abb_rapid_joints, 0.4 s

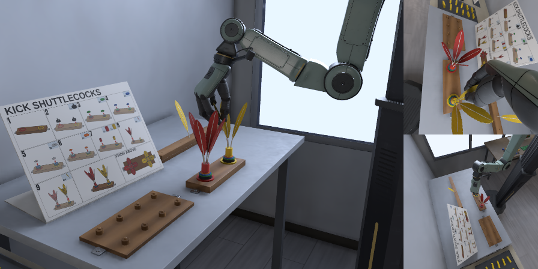R joints -41 1 117 12 -103 -36, 347 283 1009, -4 -31 -95, 16 94 -32, 0, tips 19 47 149, 31 65 150, 8 65 150, -13 49 76. Torso joints 832. Base. Camera -632 945 1344, 81 -49 -31, -52 -85 1
MoveAbsJ [-40.6,0.8,116.9,11.6,-102.6,-36.0], vmax, fine, tool0;
g_MoveTo 0.0;
Set_thumb [19.4,46.7,148.8];
Set_index [30.5,65.1,150.0];
Set_middle [8.0,65.0,149.9];
Set_ring [-13.3,49.3,75.9];
Set_torso [832.4];
Set_base [0.0,0.0,0.0];

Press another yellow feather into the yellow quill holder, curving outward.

MoveAbsJ [-40.4,0.2,117.1,12.1,-101.5,-36.7], vmax, fine, tool0;
g_MoveTo 0.3;
Set_thumb [20.4,54.7,145.8];
Set_index [29.5,61.1,148.9];
Set_middle [8.0,60.0,147.9];
Set_ring [-13.3,49.3,74.9];
